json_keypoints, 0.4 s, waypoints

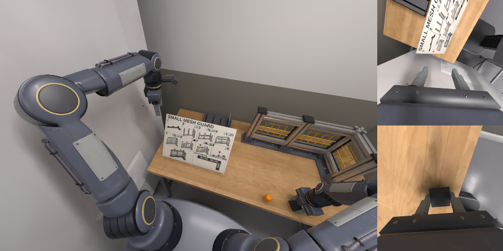R 364 -465 31, 0 0 -100, -96 -29 0, 47. L 476 310 401, 0 0 -100, -95 -32 0, 60. Base. Camera 48 23 838, 63 20 -75, 30 -95 0
{"right": {"points": [363.6, -465.3, 151.2, 395.9, -455.5, 31.3, 331.6, -474.6, 31.2]}, "left": {"points": [475.7, 309.7, 520.9, 438.0, 297.2, 400.9, 513.5, 322.8, 400.9]}, "base": [0.0, 0.0, 0.000]}

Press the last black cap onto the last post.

{"right": {"points": [313.5, -386.0, 209.2, 341.1, -377.6, 89.2, 286.1, -394.0, 89.2]}, "left": {"points": [475.2, 310.5, 520.9, 437.5, 297.9, 400.8, 513.0, 323.5, 400.9]}, "base": [-0.1, 0.1, 0.000]}
